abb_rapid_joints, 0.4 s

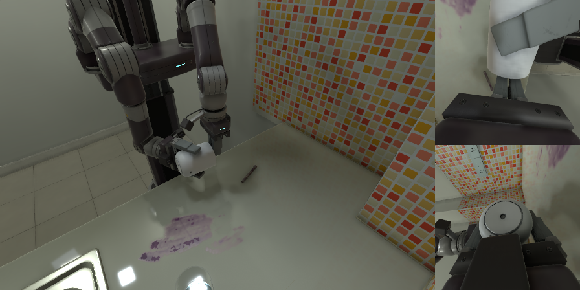R joints -2 64 54 73 -22 -102 84, 519 -94 110, 92 39 4, 5 -2 -100, 84. L joints -24 57 9 73 3 40 105, 511 -22 115, -1 -3 -100, -99 12 1, 9. Torso joints 834. Camera 946 -288 552, -65 41 -63, 57 82 -6
T_ROB_R: MoveAbsJ [-1.8,63.5,53.7,73.3,-21.9,-102.3,84.0], vmax, fine, tool0;
T_ROB_R: g_MoveTo 83.9;
T_ROB_L: MoveAbsJ [-24.3,57.4,9.4,73.1,2.7,39.8,105.5], vmax, fine, tool0;
T_ROB_L: g_MoveTo 9.1;
Set_torso [834.1];

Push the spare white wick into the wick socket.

T_ROB_R: g_MoveTo 73.0;
T_ROB_L: MoveAbsJ [-24.9,57.5,9.4,72.8,2.8,39.9,105.9], vmax, fine, tool0;
T_ROB_L: g_MoveTo 0.0;
